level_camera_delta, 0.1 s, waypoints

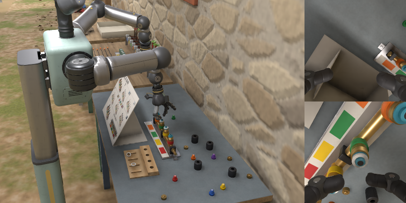R 53 891 1564, 15 98 -10, 54 0 84, 25, tips 0 -22 129, 23 102 129, 0 20 131, -23 103 129. L -44 742 1834, -1 100 0, 74 0 -68, 54, tips 0 36 134, 23 -102 130, 0 -36 136, -23 -102 130. Base. Camera 1006, 0 45 89, 100 0 0

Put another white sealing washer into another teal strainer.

R500470410500500500500t500500500i500500500m500501500r500500500 L500450460500493503520t500510511i500500500m500490510r500500500
